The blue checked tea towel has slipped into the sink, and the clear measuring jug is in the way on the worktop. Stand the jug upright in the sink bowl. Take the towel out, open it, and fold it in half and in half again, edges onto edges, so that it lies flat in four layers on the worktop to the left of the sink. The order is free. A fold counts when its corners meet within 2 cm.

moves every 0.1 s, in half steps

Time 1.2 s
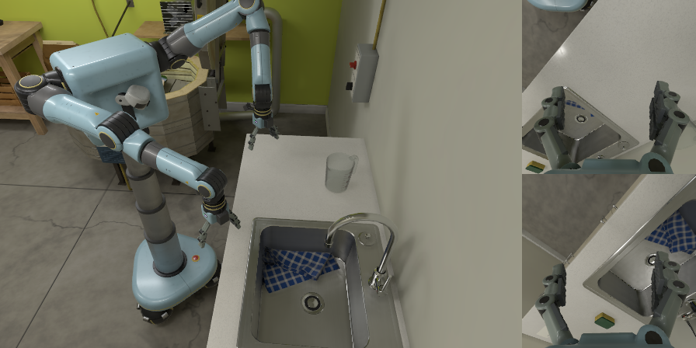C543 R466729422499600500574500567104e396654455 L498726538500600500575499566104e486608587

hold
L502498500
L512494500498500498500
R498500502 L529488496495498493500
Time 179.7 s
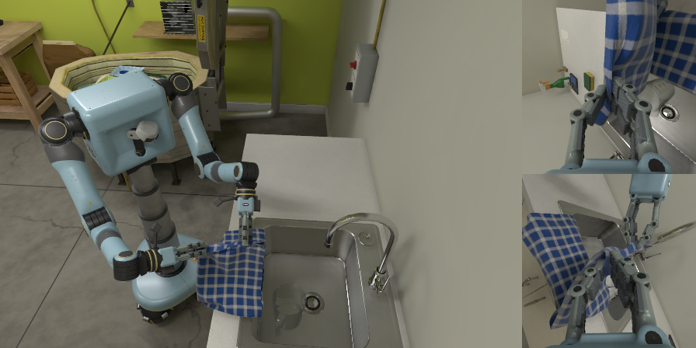C543 R453737415580532551554424463003e358742442 L487735420500563423498577563004e443739516

R497552560499492496500 L499554561510504499490
R499550561498492498500 L500552559510504499500
R498548556500494498500 L500550557510504499500
R498546552500494498500 L498548552510504499500
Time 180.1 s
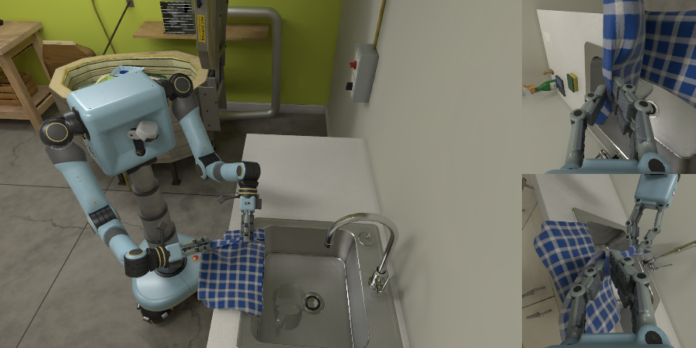C543 R453748427578530554553423465003e357751452 L487746432499569427500573569004e442747524

R497544548500494498500 L499546550510504499500
R497542546500494498500 L497542546510504499500
R498540544501494496500 L498540544512504500500
R498536544 L498538540510504499500
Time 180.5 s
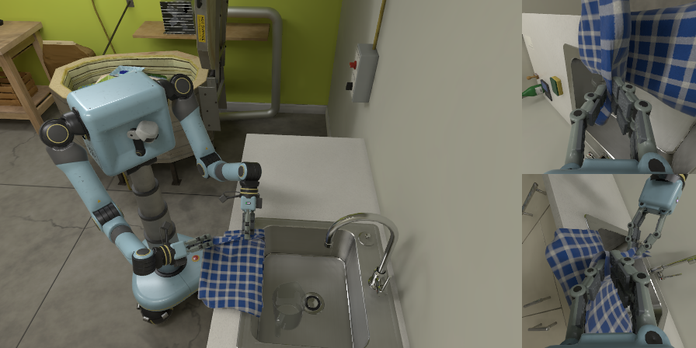C543 R452758437577528558553422467003e355756460 L487756442497574433502567574004e442753532

R497532538500496498500 L497534534508504499500
R497520524 L499522522506502499500
L499506508
hold
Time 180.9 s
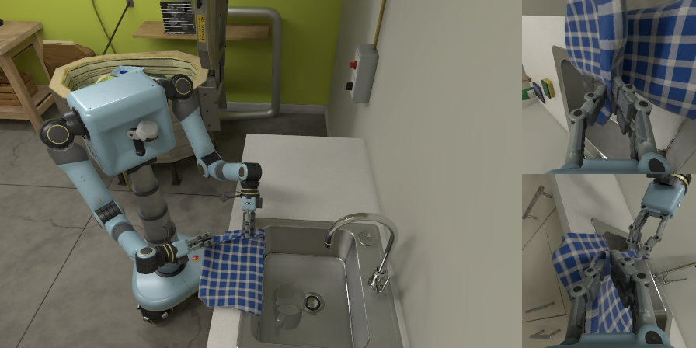C543 R452761442576527559553421468003e355758465 L487760446497576435504565576004e442755535

hold
hold
R500500500498500502500
hold
hold
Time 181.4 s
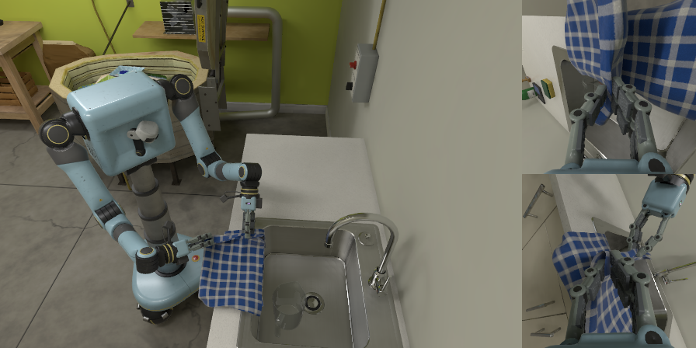C543 R452761441576528559553422469003e355758465 L487760446497576435504565576004e441755535

hold
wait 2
R498506516505494497500 L499508518502502500500
R497514532507486495500 L499516534
R499520536507484495500 L498518540
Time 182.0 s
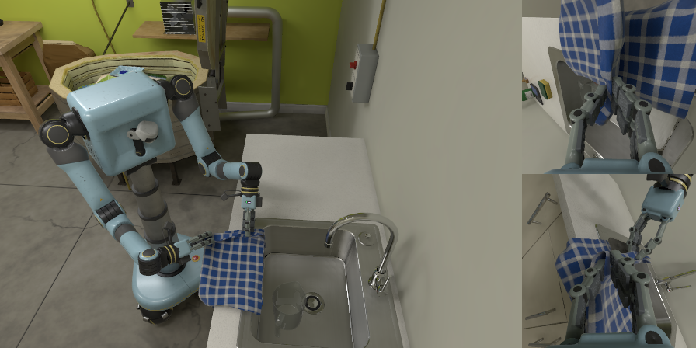C543 R452763446573524564553421469003e355758466 L487762450496577436504564577004e442756538

R499522534507484497500 L499520538502500500500
R497526532507484497500 L497524532504500501500
R498526528505486497500 L500528530
R498528526505488497500 L500528526502502498500
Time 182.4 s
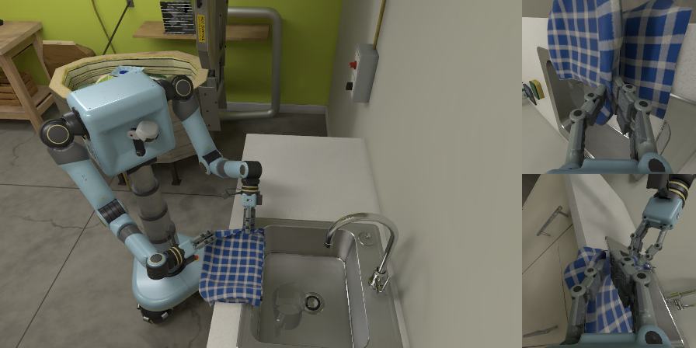C543 R452769452566519573554421471003e358757467 L486768457496578437504563578004e441760545

R501530524505488497500 L499528524
R499528518503490496500 L499528520502500500500
R498526514502492498500 L500526516
R498524512502492498500 L498526514
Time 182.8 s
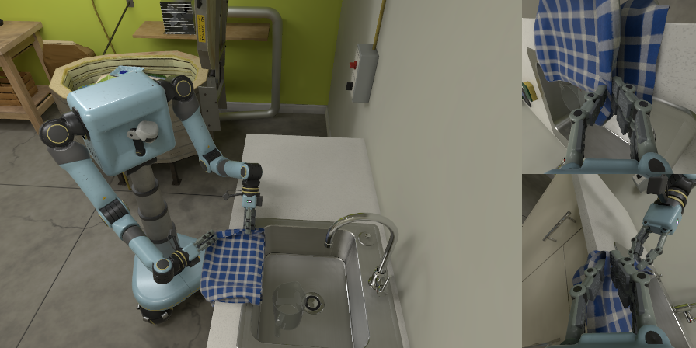C543 R452776456561515578554421473003e360756466 L486774461496578438505562578004e440762551

R499522510500494498500 L499522510
R499512506 L499512506
hold
hold
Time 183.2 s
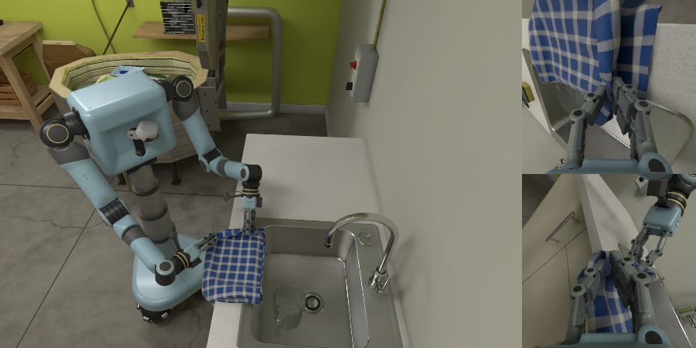C543 R452778457560515579554420474003e361755465 L486776462496578438505562578004e439763553

hold
R500500500
hold
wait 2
L501498506
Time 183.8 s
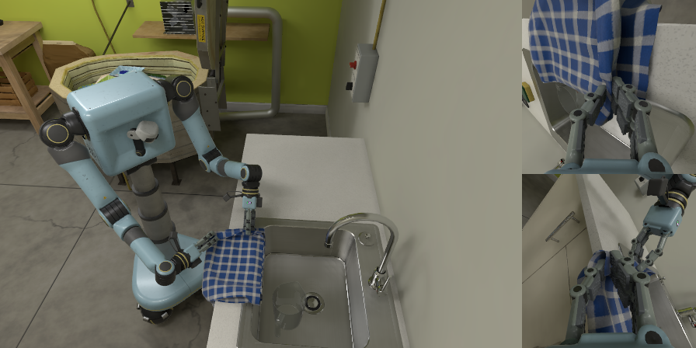C543 R452778457560515579554420474003e361755465 L486776462496578438505562578004e439763553

L501498510
L501502510
L501506508
hold
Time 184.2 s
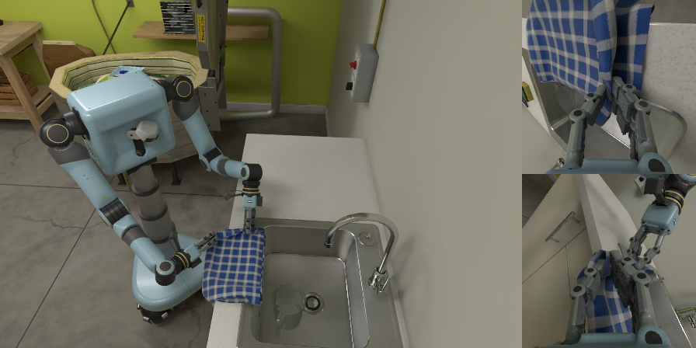C543 R452778457560515579554420474003e361755465 L486777464496578438505562578004e440763555

hold
hold
L499500506
L499500510
L499500510
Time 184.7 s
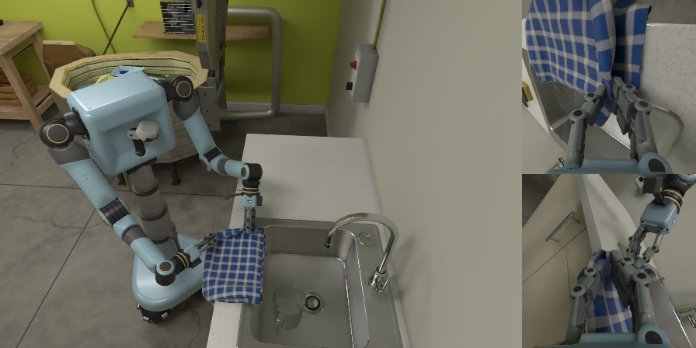C543 R452778457560515579554420474003e361755465 L486777465496578438505562578004e440764556

L501500506
hold
hold
hold
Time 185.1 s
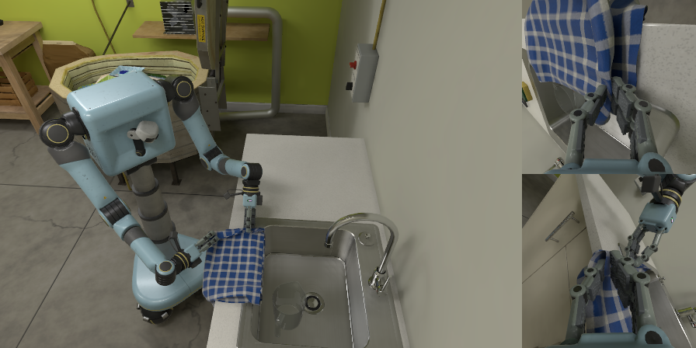C543 R452778457560515579554420474003e361755465 L486777466496578438505562578004e440764557

hold
hold
hold
R498500500500500500511
R498500498502500500526
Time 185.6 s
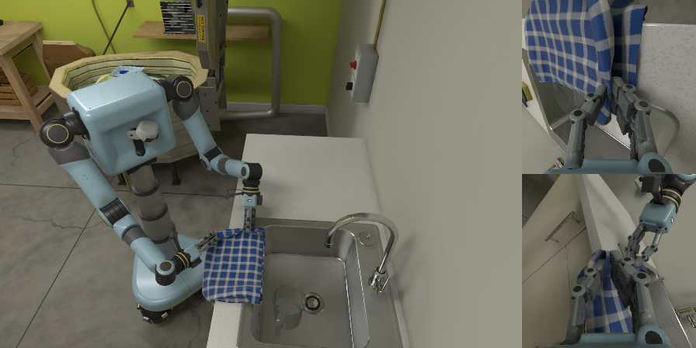C543 R452778457560515579554420474006e361755465 L486777466496578438505562578004e440764557

hold
R498498498500500500518
R493498493500502502500
R484496484 L498498502500500500510
